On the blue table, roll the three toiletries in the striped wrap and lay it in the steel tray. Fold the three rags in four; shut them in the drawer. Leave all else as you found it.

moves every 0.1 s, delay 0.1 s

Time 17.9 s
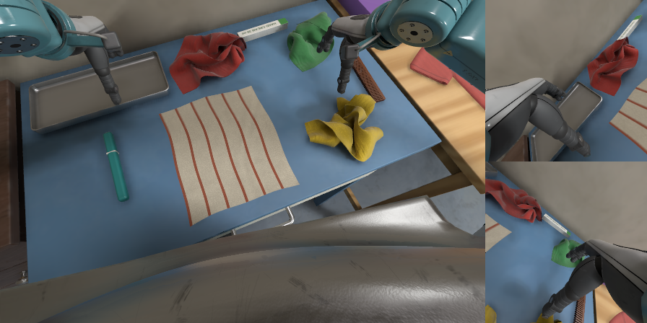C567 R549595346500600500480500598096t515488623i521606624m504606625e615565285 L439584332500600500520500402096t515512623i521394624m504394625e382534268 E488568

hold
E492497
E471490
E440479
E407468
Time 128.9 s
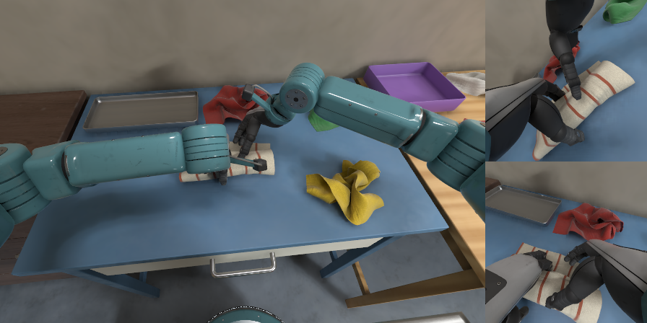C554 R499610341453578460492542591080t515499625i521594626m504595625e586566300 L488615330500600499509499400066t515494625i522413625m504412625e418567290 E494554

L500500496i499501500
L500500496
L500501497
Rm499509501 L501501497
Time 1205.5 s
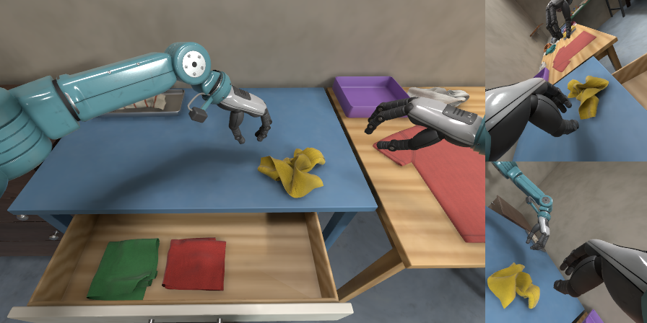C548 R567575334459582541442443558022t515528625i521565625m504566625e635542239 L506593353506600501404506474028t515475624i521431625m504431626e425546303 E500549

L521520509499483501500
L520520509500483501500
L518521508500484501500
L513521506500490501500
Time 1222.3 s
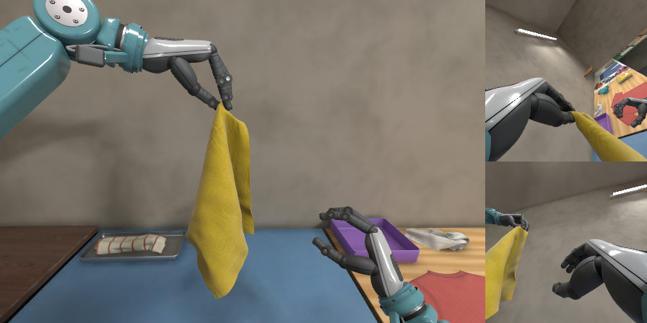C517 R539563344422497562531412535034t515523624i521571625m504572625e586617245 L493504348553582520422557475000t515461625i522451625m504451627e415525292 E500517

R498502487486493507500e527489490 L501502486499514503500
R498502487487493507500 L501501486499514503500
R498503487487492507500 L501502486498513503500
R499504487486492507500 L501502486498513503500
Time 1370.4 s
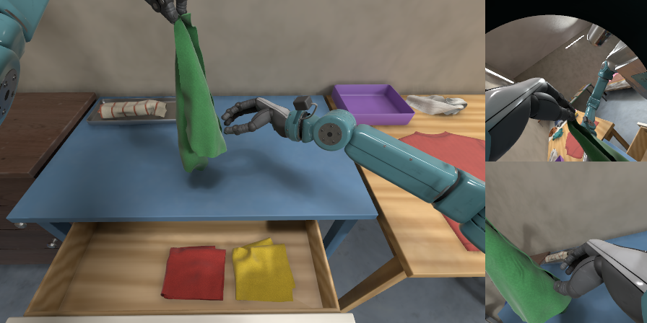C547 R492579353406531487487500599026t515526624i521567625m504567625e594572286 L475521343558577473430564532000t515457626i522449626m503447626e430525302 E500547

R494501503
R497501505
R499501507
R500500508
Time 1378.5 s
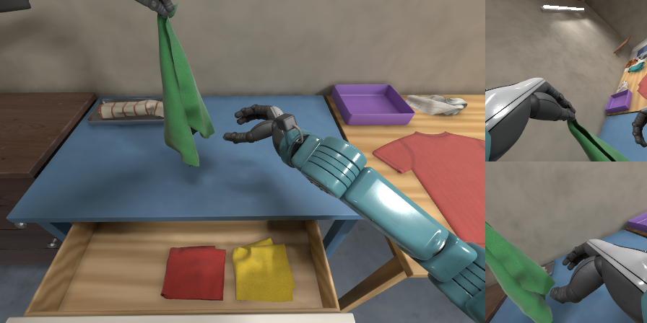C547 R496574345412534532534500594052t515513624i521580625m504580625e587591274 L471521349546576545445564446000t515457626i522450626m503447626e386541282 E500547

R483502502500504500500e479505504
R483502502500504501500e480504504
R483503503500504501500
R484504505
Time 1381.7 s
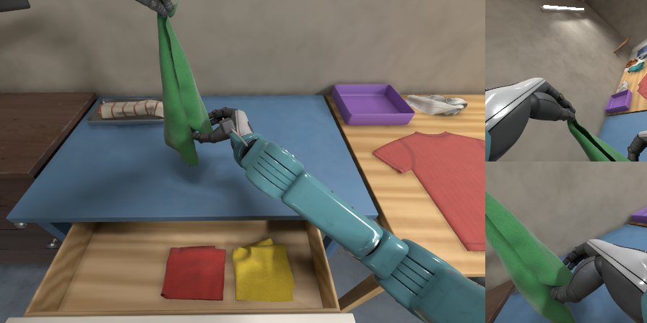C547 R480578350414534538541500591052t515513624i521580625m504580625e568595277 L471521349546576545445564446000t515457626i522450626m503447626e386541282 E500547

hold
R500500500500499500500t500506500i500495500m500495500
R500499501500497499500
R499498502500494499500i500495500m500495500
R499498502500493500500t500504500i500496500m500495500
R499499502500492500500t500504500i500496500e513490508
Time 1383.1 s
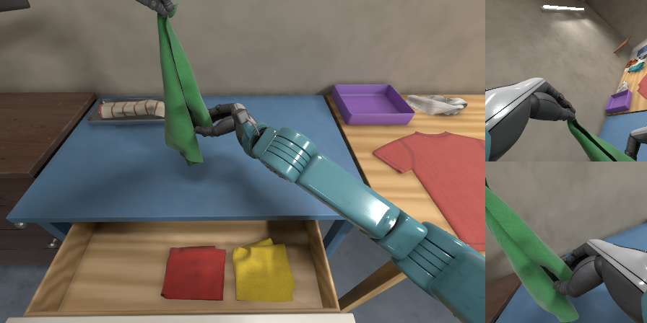C547 R479577351409534524525500597023t516527624i521566625m504565625e574589282 L471521349546576545445564446000t515457626i522450626m503447626e386541282 E500547

Ri500496500m500495500
Rt499505500i500496500m500495500
Rt499505500i500496500m500495500
Rt500505500i500496500m500495500
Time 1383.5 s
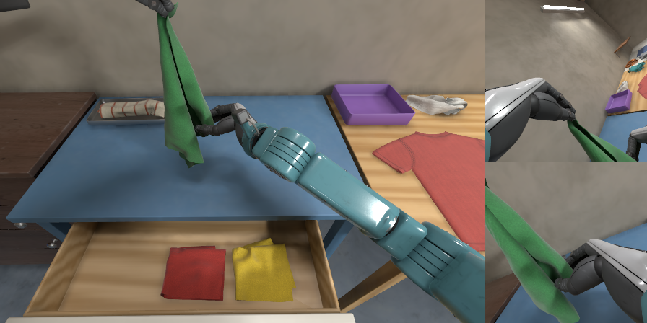C547 R479577351409534524525500597012t515532624i521561625m504559625e574589282 L471521349546576545445564446000t515457626i522450626m503447626e386541282 E500547

Rt500505500i500496500m500495500
Rt500505500i500495500m500495500
Rt500505500i500495500m500495500
Rt500505500i500495500m500495500
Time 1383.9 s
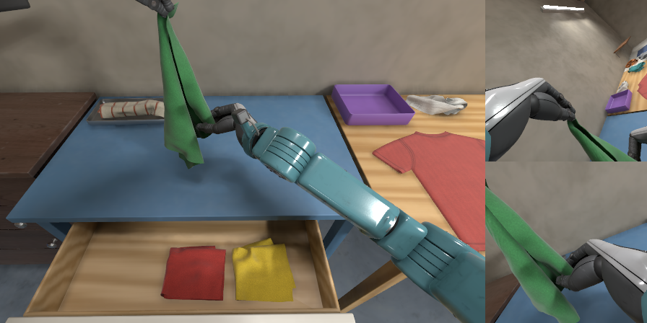C547 R479577351409534524525500597001t515538625i521556625m504552625e574589281 L471521349546576545445564446000t515457626i522450626m503447626e386541282 E500547

Rt500507500i500494500m500495500
Ri500493499
Rt500507497i499495498m501496498
Rt500516495i499489496m501494497
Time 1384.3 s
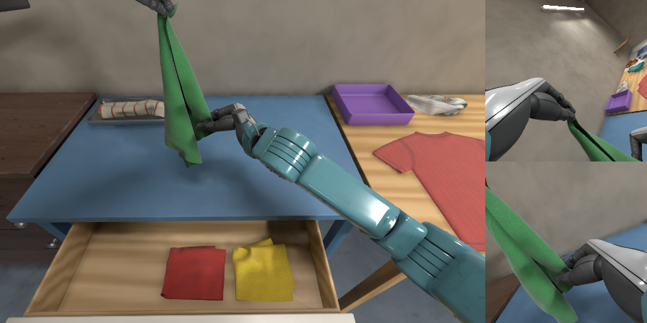C547 R479577351409534524525500597000t516539626i522553626m504550627e574589281 L471521349546576545445564446000t515457626i522450626m503447626e386541282 E500547

Rt501523492i498485494m501492495
Rt501525492i498484494m501491496
hold
Rt501523491
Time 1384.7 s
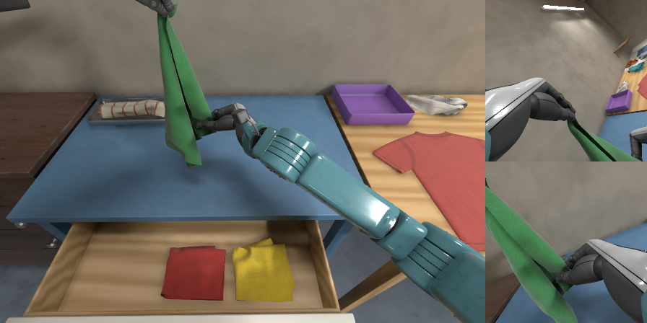C547 R479577351409534524525500597000t516541626i522553626m505549626e574589281 L471521349546576545445564446000t515457626i522450626m503447626e386541282 E500547

hold
hold
Rm499492495
hold
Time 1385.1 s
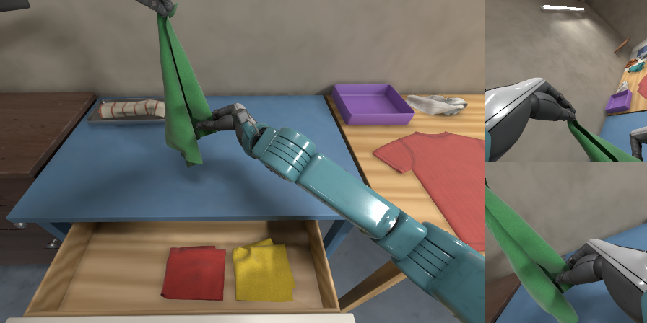C547 R479577351409534524525500597000t517540626i522552626m506548627e574589281 L471521349546576545445564446000t515457626i522450626m503447626e386541282 E500547

hold
hold
hold
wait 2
R505498500500499497500 L500501500499498501500
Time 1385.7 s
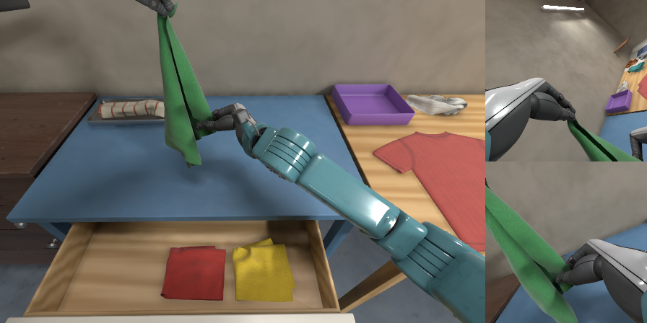C547 R479577351409534524525500597000t516540626i522552626m504547626e574589281 L471521349546576545445564446000t515457626i522450626m503447626e386541282 E500547

R511497499500499494500 L500503499498497501500
R517494498500499492500 L501505498497495502500
R521492497500499489500 L500506498497494503500
R523492498500499488500 L500506498497493503500
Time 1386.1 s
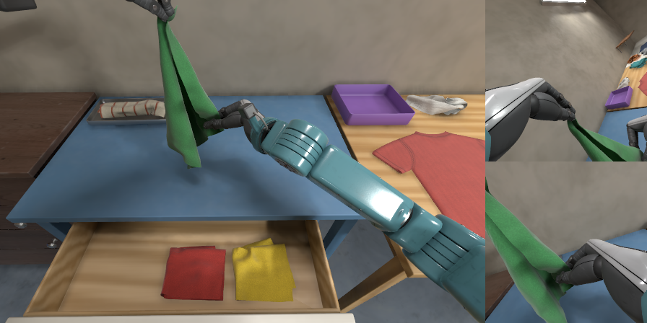C547 R485575351412542523524498597000t516540626i522552626m504547626e579586283 L471522349542579545447561441000t515457626i522450626m503447626e386540282 E500547

R523492498500499488500e521479507 L500507498496493503500
R523492497500498488500e521478506 L500506498496493503500
R524492497500498488500e520479505 L500506498496493503500
R524492498500499488500e518480504 L500507498496493503500
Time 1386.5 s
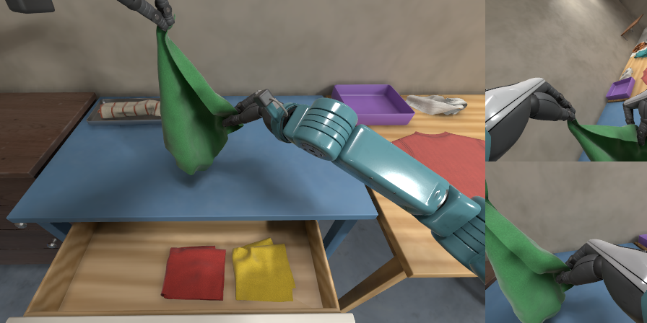C547 R495573349421558521521493597000t516540626i522552626m504547626e587578286 L470525348534583545451556433000t515457626i522450626m503447626e387538283 E500547

R523492498500499488500 L500507498496493503500
R521491497500498487500 L500507498496492503500
R520489496501498487500 L501508497495492503500
R518488495502498487500 L502509496494492503500
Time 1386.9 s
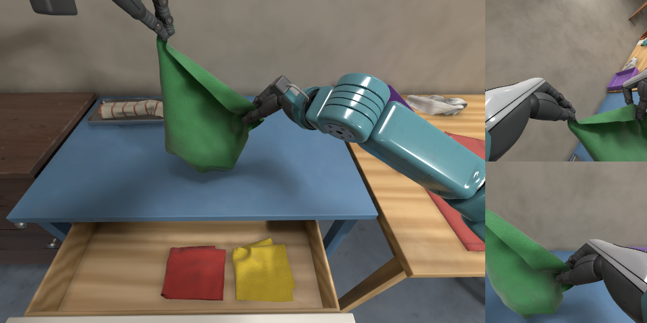C547 R505569348432571520518489598000t516540626i522552626m504547626e594570287 L470529347525587543457550425000t515457626i522450626m503447626e388536284 E500547

R516487495502497486500 L502510496494492503500
R515486494502496486500 L502511496494491503500
R515485494502497486500 L502511496493491503500e508492506
R515486494502497486500 L503511495493492503500
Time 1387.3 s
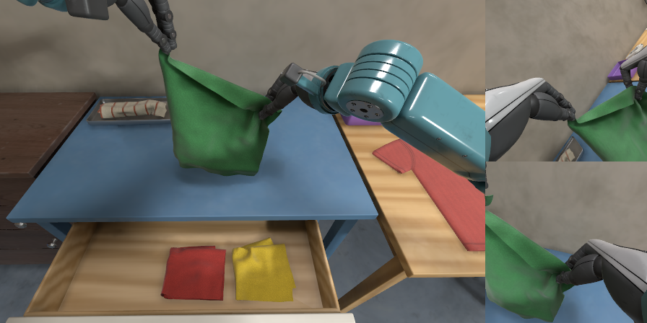C547 R513564346447582520511483598000t516540626i522552626m504547626e598561289 L471533345516591537465541416000t515457626i522450626m503447626e392534287 E500547

R515486494502497485500 L502511496493492502500
R515486494502497485500 L502512496493492502500
R514486495503497486500 L502511496494492503500
R512489495502497489500 L502509497495493503500
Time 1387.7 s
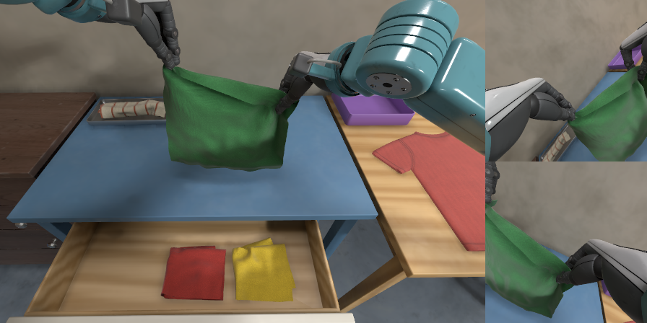C547 R520559343465591521503479598000t516540626i522552626m504547626e600553290 L471539343509595529474531408000t515457626i522450626m503447626e395532290 E500547

R509492496501498492500 L501506498496495502500
L500503499
R501499500
hold
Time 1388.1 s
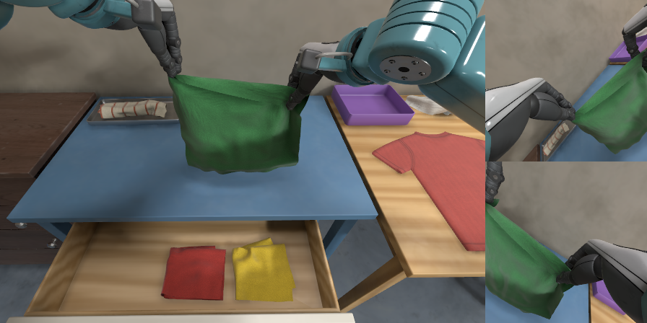C547 R523556342473594522498477597000t516540626i522552626m504547626e601549290 L471541342505597525479526406000t515457626i522449626m503447626e398531292 E500547

hold
hold
hold
L500500500
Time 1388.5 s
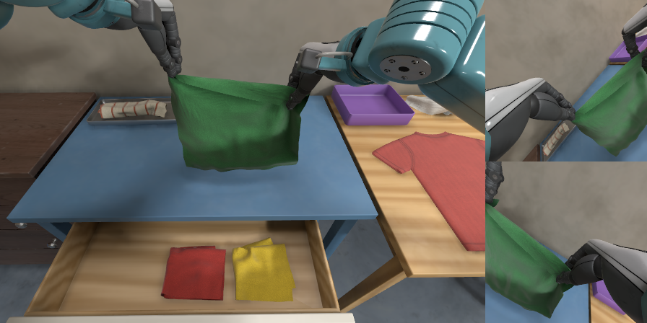C547 R523556342473594522498477597000t516540626i522552626m504547626e601549290 L471541342505597525479526406000t515457626i522449626m503447626e398531292 E500547

hold
hold
hold
hold
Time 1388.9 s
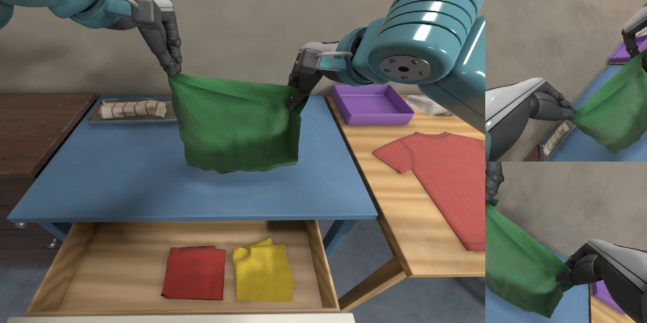C547 R523556342473594522498477597000t516540626i522552626m504547626e601549290 L471541342505597525479526406000t515457626i522449626m503447626e398531292 E500547

hold
hold
R500501494499499499500 L500501494498499500500
R500501486498499499500 L500502486497499500500
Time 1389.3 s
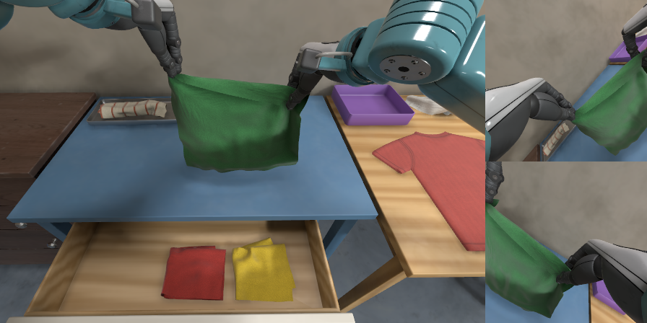C547 R523556342473594521498477597000t516540626i522552626m504547626e601549290 L471541342505597525479526406000t515457626i522449626m503447626e398531292 E500547

R501502478496499500500e505496498 L500502478495500501500
R501503473494498500500 L500503472494500501500
R500504470493498499500 L501503470493500502500e499494499
R500503469493498499500 L500504470492500502500e499492498
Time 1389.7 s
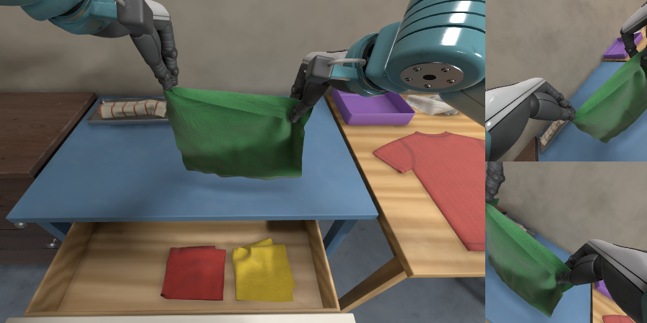C547 R523557332473595515496484599000t516540626i522552626m504547626e602547289 L471542331504598518480519404000t515457626i522449626m503447626e398530291 E500547

R500504469494498500500 L500504470492500502500e500490498
R500505470494498500500 L501504470493500501500e497485495
R500507472494499499500 L501507472493500501500e495488495
R500510474494499499500 L500510474493500501500e496490495
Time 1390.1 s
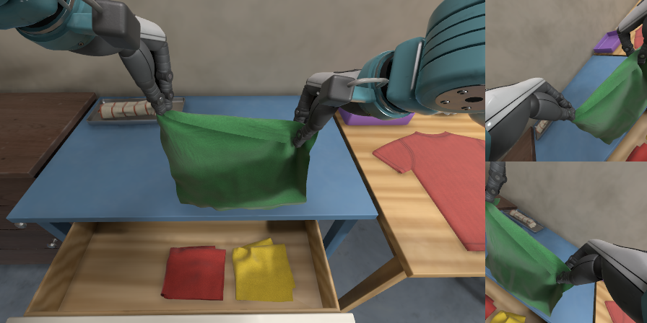C547 R523559318474596506493492599000t516540626i522552626m504547626e603547289 L472544318502600508479508403000t515457626i522449626m503447626e397526290 E500547

R500517479495499500500 L500518478495500501500e496494495
R500524483496499500500 L501523483497500501500e495501497
R500527487 L500527487497500501500e497509500
R500529491498499499500 L500529491e497513501
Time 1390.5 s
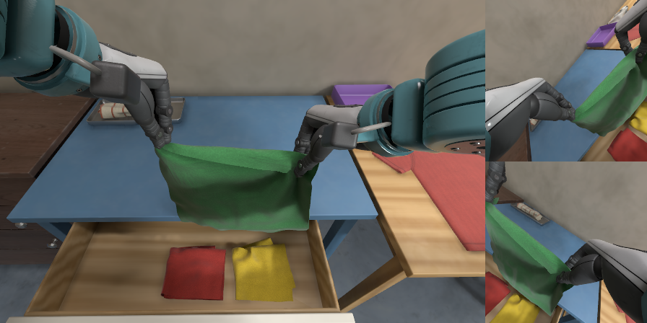C547 R523567309474597499492498600000t516540626i522552626m504547626e604550288 L471552310500600502479502402000t515457626i522449626m503447626e395524288 E500547

R500530496 L500530496499500500500
R500531500 L500530500
R500530503 L500530503
R501527506 L500527507
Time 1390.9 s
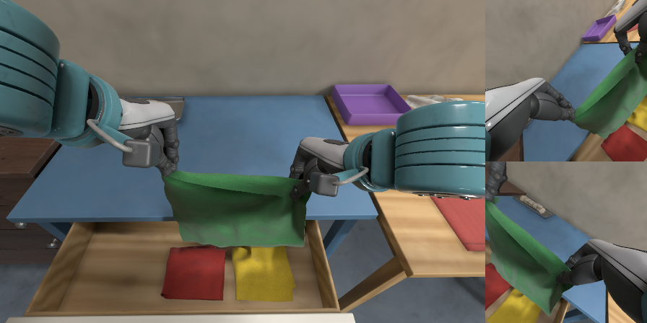C547 R523580308475597498491500600000t516541626i522552626m504547626e606557284 L471565308500600500479500402000t515457626i522449626m503447626e394530289 E500547

R501518512 L499519515
R500509518501500501500 L499510523501500500500
R499502523502501501500 L500504528502500499500
R500499524502501500500 L500501530503500499500
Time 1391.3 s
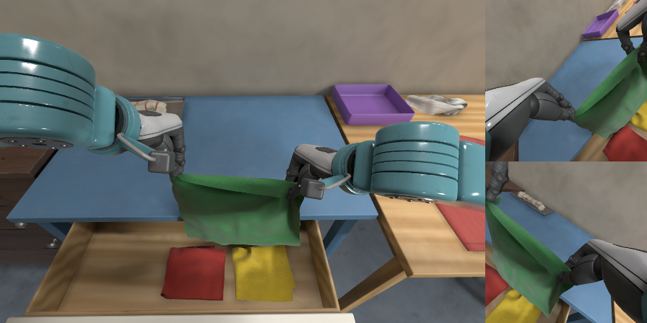C547 R523586314474597499491499600000t516541626i522552626m504547626e608562281 L471572315500600501479501402000t515457626i522449626m503447626e393536288 E500547

R500498525503500500500 L500500531
R500498525 L500500531502500500500
R500500525502501500500 L500502531502500500500
R500502524502501500500e497498503 L499504531502500499500
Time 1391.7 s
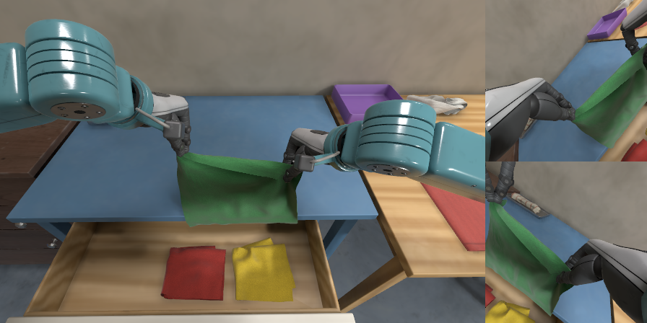C547 R523586325474597502492496600000t516540626i522552626m504547626e606562282 L472572329501600503479504402000t515457626i522449626m503447626e394538289 E500547

R500506522e498499502 L499509529502500499500
R501508521501500501500 L500513527
R500511521501500501500 L500516527502500500500
R500511521502501500500 L500516527
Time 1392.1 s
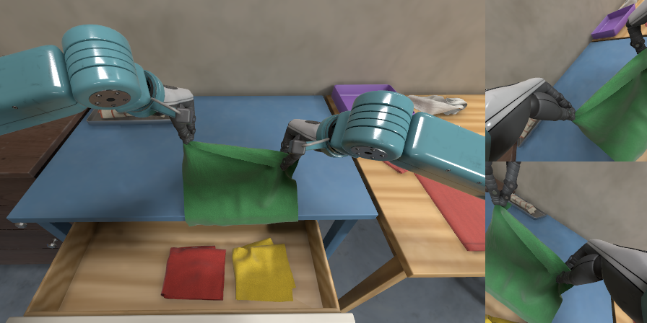C547 R523589334474596503492495600000t516540626i522552626m504547626e605562284 L472576341502600505479505402000t515457626i522449626m503447626e396541291 E500547

R500511521 L500517527
R500511521 L500517527501500500500
R500512521501500501500 L499517527502500500500
R500512521 L499516526
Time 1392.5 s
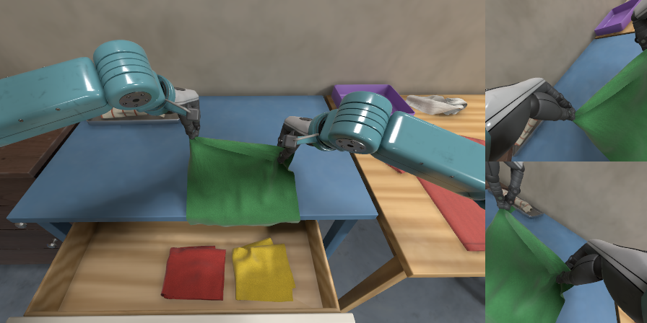C547 R523594343474596505493493600000t516540626i522552626m504547626e602564285 L472584353502600507479507402000t515456626i522449626m503447626e400545292 E500547

R501512520501500500500 L499517526
R500512520 L500518526501500499500
R500513520501501500500 L500519525
R500514520e493502504 L500520523
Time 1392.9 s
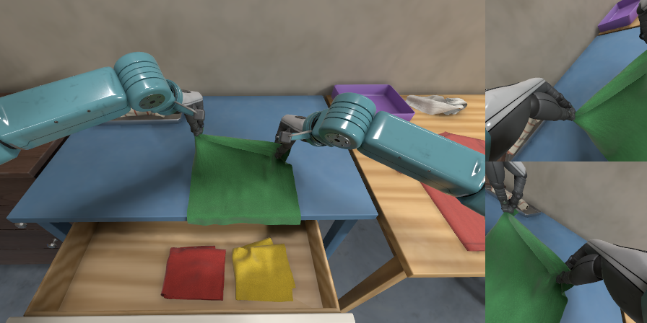C547 R523599352474596506493492599000t516540626i522552626m504547626e599566286 L472591364502600508479508403000t515456625i522449626m503447626e404549294 E500547

R501515519501500500500 L500521523e513506505
R501515519 L499522523e514506505
R500516519 L499522523e516507506
R500516519 L499521522
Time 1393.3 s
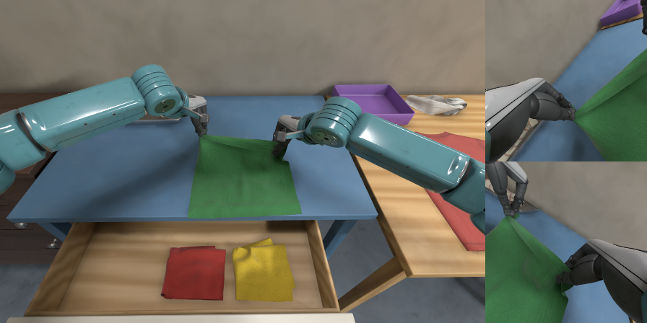C547 R523605361474596507493491599000t516541626i522552626m504547626e596567288 L472600374502600508479508403000t515456625i522449626m503447626e410552297 E500547

R500512516 L500517519
R501508511 L500512513
R501504505 L500506507
hold
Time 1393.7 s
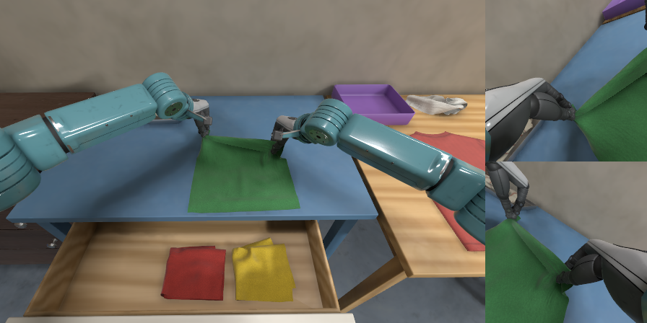C547 R523610366474596507493491599000t516541626i522552626m504547626e592568289 L472607381503600508479508403000t515456625i522449626m503447626e416555299 E500547

hold
L499500500
hold
R500501501 L499502502
R500502503 L500503504
R500504505 L500506506
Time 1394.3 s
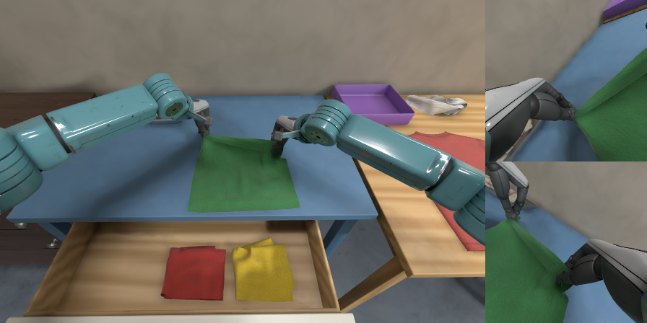C547 R523610367474596507494491599000t516541626i522552626m504547626e591569289 L472607381503600508479509403000t515456625i522449626m503447626e417555299 E500547

R501504506 L499507508501500501500
R500505506 L499508509
R500505506 L499508509
R501505506 L499508509
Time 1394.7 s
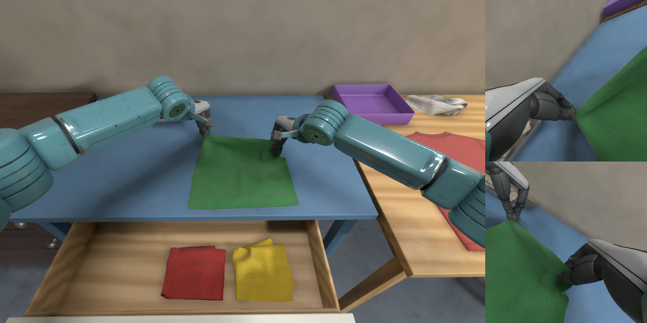C547 R523612369474596507494491599000t516541626i522552626m504547626e590569290 L472610384502600509479509403000t515456625i522449626m503447626e420556299 E500547

R501504506500501501500 L499508508
R501503505 L499507507
R500503504 L499505505
L499502503
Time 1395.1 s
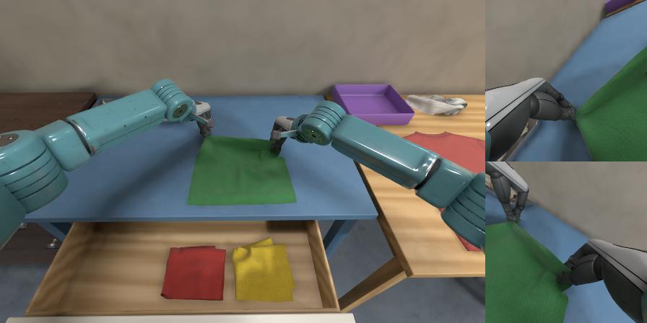C547 R523614372473596507494491599000t516541626i522552626m504547626e588569291 L472613388502600509479509403000t515456625i522449626m503447626e425558300 E500547

hold
hold
Rt501523492m501494497
Rt500514495i499491496m501500498
R501500500t500498498i499505499m500512500 L499501501
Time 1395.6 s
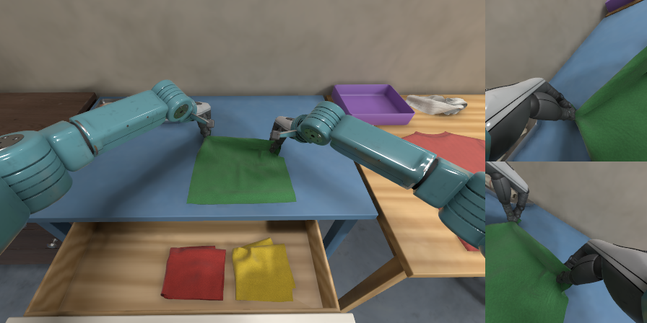C547 R523614372473596507494491599000t516541626i522552626m504547626e587570291 L472614388502600509479509403000t515456625i522449626m503447626e425558300 E500547

Rt499486499i499514500m500518500
Rt499483499i499514499m500518500
R500499500m500511500
Rt500494500i500504500m500504500
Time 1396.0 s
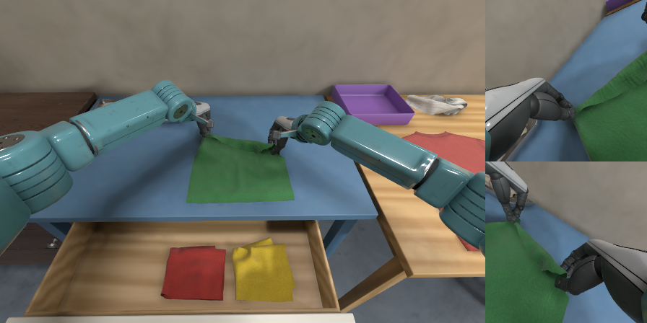C547 R523614372473596507494491599022t515529625i521566626m504566625e588570291 L471614389502600509479509403000t515456625i522449626m503447626e426558300 E500547

Rt500499500
Ri500499500m500499500
L500501500
R501500500
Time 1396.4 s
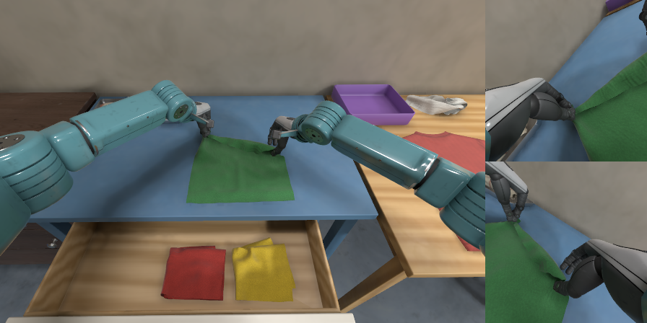C547 R523614372473596507494491599026t515526624i521568626m504568625e588569291 L471614389502600509479509403000t515456625i522449626m503447626e426558300 E500547

R501500501 L499502501
R501500501 L499502501
hold
L500501500
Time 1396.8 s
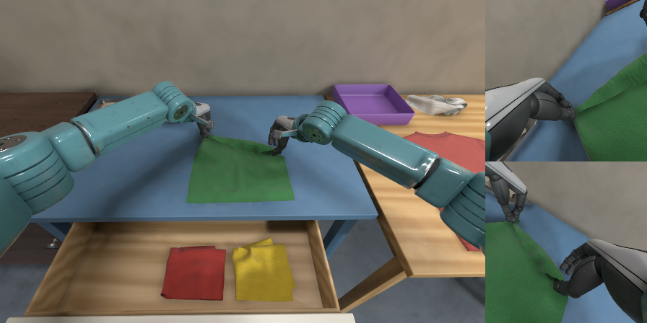C547 R524614372473596507494491599026t515526624i521567626m504567625e588569291 L471615389502600509479509403000t515456625i522449626m503447626e426558300 E500547

R501500500
hold
R500500500
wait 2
R500498501 L499500501
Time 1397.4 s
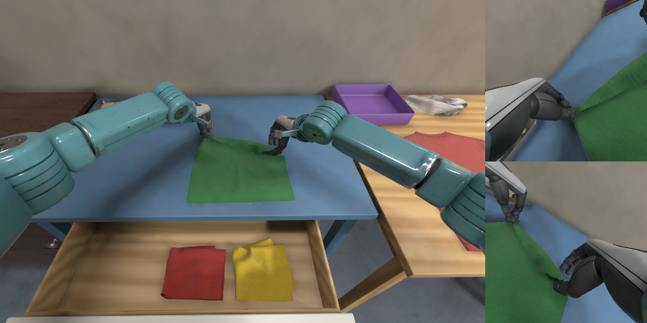C547 R524614372473596507494491599026t515526624i521567626m504567625e588569291 L471615389502600509479509403000t515456625i522449626m503447626e426558300 E500547

R501496501500499500500
R502494501 L499501501
R502493502 L498501501
R502492502499500499500 L498501501
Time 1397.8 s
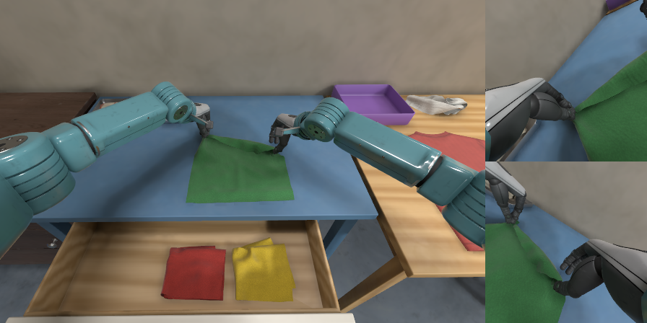C547 R524612373473596507494491599026t515526624i521567626m504567625e588569291 L471615389502600509479509403000t515456625i522449626m503447626e426558300 E500547

R502491502 L497501501
R502491502 L498502501
R502492502 L498502501
R502493501 L498501501
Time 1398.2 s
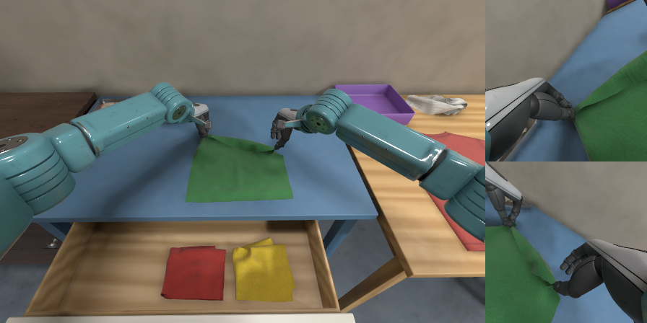C547 R525609374474596506494492599026t515526624i521567626m504567625e588567292 L470616390502600509479509403000t515456625i522449626m503447626e426559300 E500547

R501495501
hold
R500499501
hold
hold
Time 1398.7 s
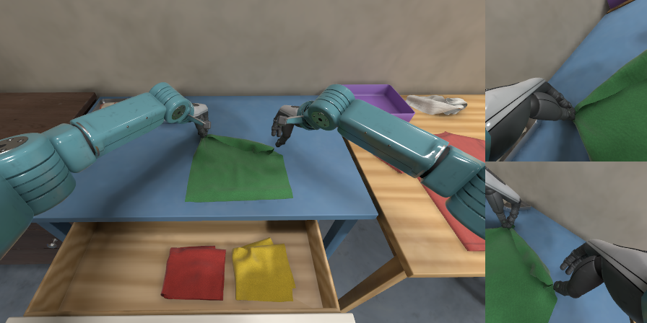C547 R526607374474596506494492599026t515526624i521567626m504567625e589566292 L469616390502600509479509403000t515456625i522449626m503447626e426559300 E500547

Rt500498500i500503500m500503500
R498501499502502499500t500492500i500508500m500508500
R496501499504505498500t500488500i500512500m500512500
R494501499505508497500i500509500m500509500
R493501499506509496500t500495500
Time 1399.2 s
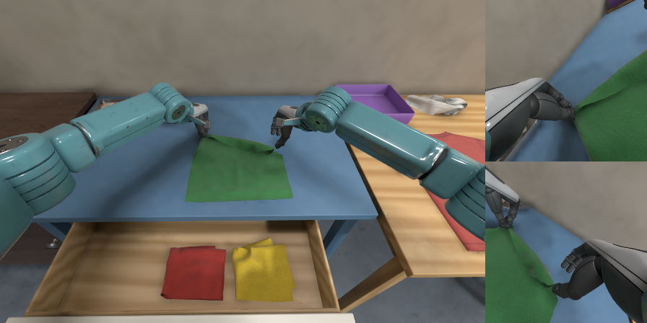C547 R525607374476597509497490599040t515519625i521575626m504575625e588566292 L469616390502600509479509403000t515456625i522449626m503447626e426559300 E500547

R494502499506509496500e492503502
R494501499506509497500
R493500500506509497500
R493502499506509496500
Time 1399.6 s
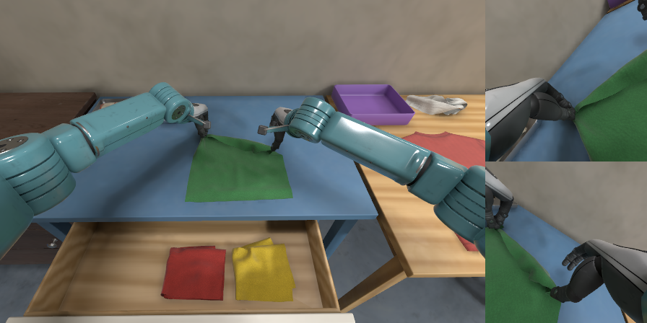C547 R523607374482596521509481598050t515514624i521579626m504579625e585568292 L469616390502600509479509403000t515456625i522449626m503447626e426559300 E500547

R493502500506509496500
R494502500506509497500
R494502499505508497500
R495504499503505498500
